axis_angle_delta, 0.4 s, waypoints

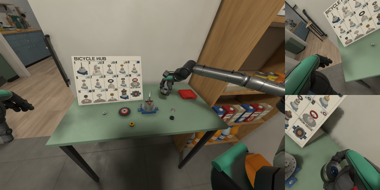R 542 -404 95, -1 0 -100, 100 -7 -1, 53, tips 16 13 125, 24 81 125, 6 81 125, -10 42 56, -22 42 51. L 451 212 194, 0 0 -100, -100 0 0, 96, tips 15 12 123, 21 -106 124, 4 -106 125, -13 -107 122, -28 -104 102. Base. Camera 143 -38 448, 71 -36 -61, -41 -91 6

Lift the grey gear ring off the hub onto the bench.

right position: 0.3 -1.1 -7.3; rotation: -0.35 -0.91 -0.20 0.4; gripper: 3.8; thumb: 0.2 2.2 -0.3; index: -0.1 -1.1 -0.1; middle: 0.0 -1.1 -0.2; ring: 0.0 -0.1 0.1; little: 0.0 0.0 0.0
left position: 0.0 0.0 0.0
